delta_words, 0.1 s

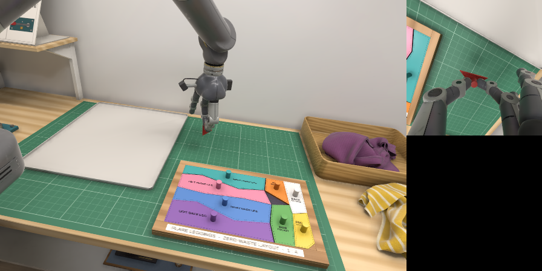R 44 389 750, -1 100 5, -26 -5 97, 8, tips 0 -17 175, 30 99 175, 0 14 177, -30 95 176. Camera 485, 4 50 86, 100 -8 0

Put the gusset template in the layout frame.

R right 23 near 33 cw 17 close 8t500513495i500500500m500479491r500500500
